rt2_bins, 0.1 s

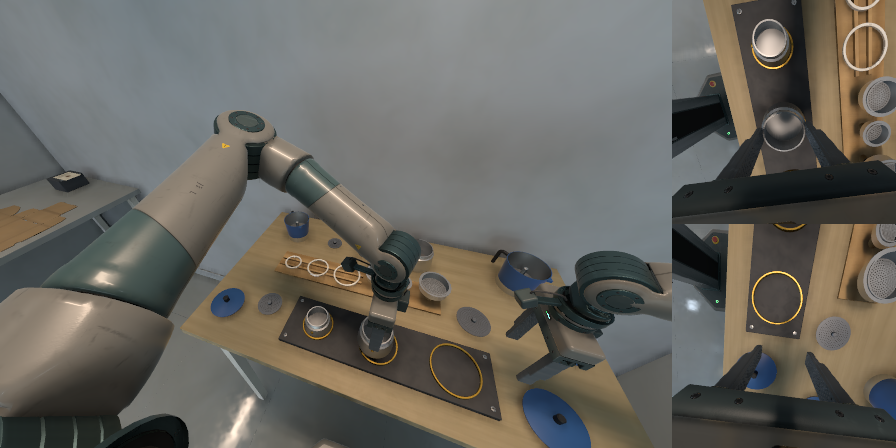R 434 -310 112, 0 0 -100, 100 -5 0, 80. L 420 -7 94, 0 0 -100, 100 -5 0, 75. Base. Camera 138 21 640, 75 21 -63, 26 -96 0

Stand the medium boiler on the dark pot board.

0 128 130 128 128 128 128 95 128 130 128 128 128 128 124 128 128 128
